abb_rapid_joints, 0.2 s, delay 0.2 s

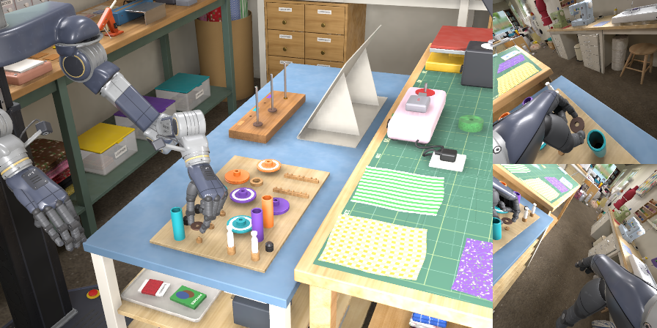R joints 43 49 -34 118 35 -115 18, 457 -258 173, 0 0 -100, 100 0 0, 96, tips 15 -12 123, 21 106 124, 4 106 125, -13 107 122, -28 104 102. L joints 16 47 -44 81 39 -73 24, 584 16 58, -9 -33 -94, -96 27 0, 16, tips 15 -24 124, 15 -67 125, 7 -44 67, -10 -41 60, -21 -40 54. Torso joints 527. Base. Camera 1282 -827 808, -48 73 -48, 85 53 -5
T_ROB_R: MoveAbsJ [43.0,48.8,-34.1,118.2,34.8,-115.4,17.9], vmax, fine, tool0;
T_ROB_R: g_MoveTo 96.0;
T_ROB_R: Set_thumb [15.0,-11.9,123.1];
T_ROB_R: Set_index [21.1,105.6,124.2];
T_ROB_R: Set_middle [4.0,106.2,125.3];
T_ROB_R: Set_ring [-12.5,106.7,121.6];
T_ROB_R: Set_little [-28.2,104.4,102.2];
T_ROB_L: MoveAbsJ [16.2,46.6,-44.0,81.0,38.8,-72.9,23.9], vmax, fine, tool0;
T_ROB_L: g_MoveTo 15.8;
T_ROB_L: Set_thumb [15.3,-24.5,124.0];
T_ROB_L: Set_index [15.0,-66.7,125.2];
T_ROB_L: Set_middle [6.8,-44.0,67.0];
T_ROB_L: Set_ring [-9.5,-40.9,60.1];
T_ROB_L: Set_little [-21.4,-40.2,54.4];
Set_torso [526.7];
Set_base [0.0,0.0,0.0];

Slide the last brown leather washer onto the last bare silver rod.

T_ROB_L: MoveAbsJ [16.0,47.7,-43.4,81.4,39.3,-74.3,24.3], vmax, fine, tool0;
T_ROB_L: g_MoveTo 0.8;
T_ROB_L: Set_thumb [15.4,-29.5,123.0];
T_ROB_L: Set_index [15.2,-61.8,124.2];
T_ROB_L: Set_middle [6.7,-44.0,66.9];
T_ROB_L: Set_ring [-9.6,-41.1,59.8];
T_ROB_L: Set_little [-20.2,-40.2,55.0];
